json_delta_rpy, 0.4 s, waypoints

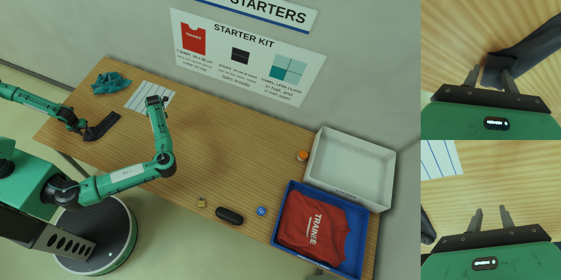R 652 -323 968, 1 1 -100, -3 -100 -1, 40. L 479 114 850, 8 -15 -99, 49 -86 17, 52. Base. Camera -30 -878 2303, 46 15 -88, 37 -93 3

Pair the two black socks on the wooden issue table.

{"right": {"position": {"x": 0.2, "y": -0.1, "z": 0.1}}, "left": {"position": {"x": 0.0, "y": 0.0, "z": -14.0}}, "base": {"forward": 0.0, "left": 0.2, "turn_left": 0.0}}
